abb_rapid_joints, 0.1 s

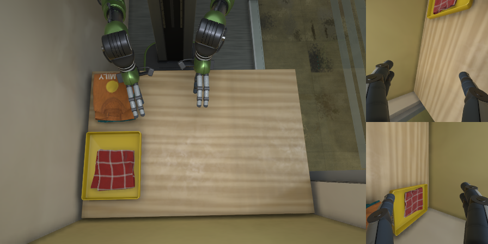R joints -13 -8 124 2 -100 1, 534 -115 276, 80 21 -56, 56 9 83, 126, tips 0 -76 146, 12 74 147, -12 74 147. L joints -18 -11 129 3 -103 20, 496 102 278, 79 -7 -61, -61 -10 -78, 126, tips 0 75 145, 12 -74 146, -12 -74 146. Torso joints 758. Base. Camera 780 30 1093, -22 1 -97, 1 100 1
T_ROB_R: MoveAbsJ [-13.5,-7.6,124.2,2.0,-100.3,1.2], vmax, fine, tool0;
T_ROB_R: g_MoveTo 126.1;
T_ROB_R: Set_thumb [0.0,-75.5,145.8];
T_ROB_R: Set_index [11.5,74.4,146.7];
T_ROB_R: Set_middle [-11.5,74.4,146.8];
T_ROB_L: MoveAbsJ [-18.2,-11.2,128.9,2.8,-103.4,20.2], vmax, fine, tool0;
T_ROB_L: g_MoveTo 126.1;
T_ROB_L: Set_thumb [0.0,74.8,145.2];
T_ROB_L: Set_index [11.5,-74.3,146.4];
T_ROB_L: Set_middle [-11.5,-74.3,146.4];
Set_torso [758.2];
Set_base [0.0,0.0,0.0];

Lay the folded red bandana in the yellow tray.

T_ROB_R: MoveAbsJ [-13.1,-7.5,123.8,2.2,-100.2,0.9], vmax, fine, tool0;
T_ROB_R: Set_thumb [0.0,-74.6,145.9];
T_ROB_R: Set_index [11.5,74.3,146.8];
T_ROB_R: Set_middle [-11.5,74.3,146.8];
T_ROB_L: MoveAbsJ [-18.4,-10.9,128.5,2.7,-103.4,20.3], vmax, fine, tool0;
T_ROB_L: Set_thumb [0.0,74.7,145.2];
T_ROB_L: Set_index [11.5,-74.2,146.5];
T_ROB_L: Set_middle [-11.5,-74.2,146.4];
Set_base [-41.0,18.7,0.0];
